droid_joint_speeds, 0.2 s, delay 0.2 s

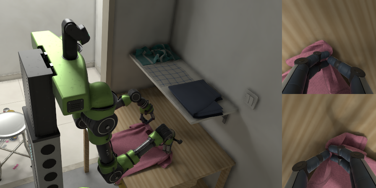R joints -10 6 107 17 -66 151, 578 -112 806, 18 0 -98, -80 -59 -15, 0, tips 0 -6 142, 12 8 145, -12 8 144. L joints -3 5 108 22 -69 145, 578 160 807, 18 0 -98, 79 -59 15, 0, tips 0 5 142, 12 -7 145, -12 -6 144. Torso joints 548. Base. Camera -272 -1109 2104, 42 70 -58, 89 -45 10

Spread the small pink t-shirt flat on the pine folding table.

[0.02, 0.17, -0.30, 0.04, 0.17, -0.08, 1.00, 0.000, 0.000, 0.000, 0.000, 0.000, 0.000, 0.000, 0.000, 0.000, 0.01, 0.20, -0.33, 0.04, 0.14, -0.07, 1.00, 0.000, 0.000, 0.000, 0.000, 0.000, 0.000, 0.000, 0.000, 0.000, 0.000, 0.000, 0.000, 0.00]
